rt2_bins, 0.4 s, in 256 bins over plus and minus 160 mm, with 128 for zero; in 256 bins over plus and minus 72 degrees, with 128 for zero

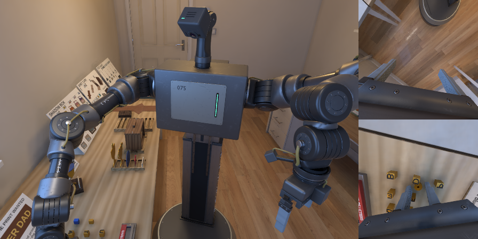R 634 -300 27, 0 0 -100, 67 -74 0, 34. L 485 320 339, 0 1 -100, -78 63 1, 110. Base. Camera 919 145 793, -85 -24 -47, -27 96 1

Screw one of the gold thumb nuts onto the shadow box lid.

0 128 128 121 128 128 128 176 128 128 128 128 128 128 0 128 128 128
